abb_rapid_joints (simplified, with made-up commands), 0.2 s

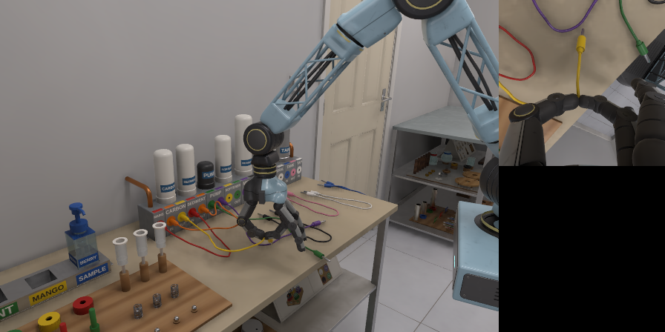R joints -27 30 -16 113 17 42 163, 620 157 896, -7 5 -100, -96 -29 5, 0, tips 0 -16 158, 30 95 176, 0 3 160, -30 94 176. Torso joints 455. Base. Camera 244 987 1415, 43 -84 -33, -89 -46 0
MoveAbsJ [-27.2,30.1,-16.5,113.2,17.4,42.4,162.7], v10, fine, tool0;
g_MoveTo 0.0;
Set_thumb [0.0,-16.4,158.4];
Set_index [30.3,94.9,175.9];
Set_middle [0.0,2.9,160.4];
Set_ring [-30.3,94.3,176.3];
Set_torso [454.7];
Set_base [0.0,0.0,0.0];

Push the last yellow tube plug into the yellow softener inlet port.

MoveAbsJ [-31.0,33.9,-18.5,112.9,21.9,39.9,160.9], v300, fine, tool0;
Set_thumb [0.0,7.4,141.2];
Set_index [30.3,95.2,176.0];
Set_middle [0.0,-30.9,129.5];
Set_ring [-30.3,94.3,176.7];
Set_base [-0.1,0.0,0.0];
